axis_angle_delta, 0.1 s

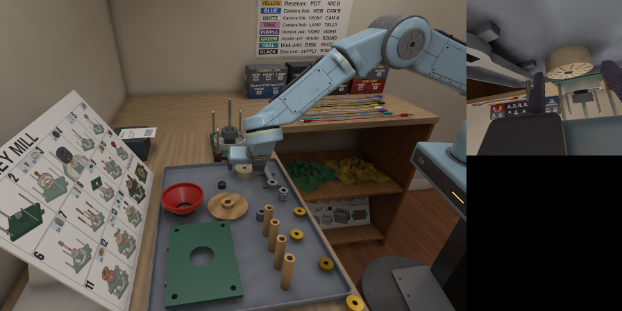R 702 59 34, 5 -52 -85, 100 9 0, 69. Camera 710 713 451, 8 -86 -50, -100 -9 0

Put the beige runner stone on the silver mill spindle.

position: 0.2 -0.6 -1.0; rotation: 0.14 -0.32 -0.94 0.2
